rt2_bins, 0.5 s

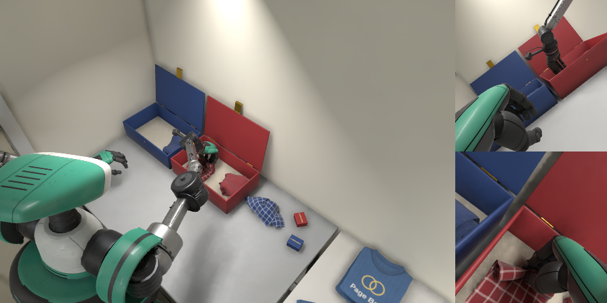R 698 -20 37, -6 2 -100, 96 -26 -6, 0, tips 14 40 125, 23 52 126, 3 51 126, -13 47 122, -28 48 109. L 450 234 107, 47 -28 -84, -75 37 -54, 20, tips 15 -29 124, 21 -64 126, 4 -65 125, -13 -65 122, -28 -66 109. Base. Camera -188 -598 1205, 61 32 -73, 46 -89 -1

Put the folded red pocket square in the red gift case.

0 130 128 125 127 126 128 255 128 124 130 128 131 129 128 130 129 128 129 128 127 130 128 128 128 128 128 128 128 199 128 128 128 128 128 128 128 128 128 128 128 128 128 128 128 128 128 128
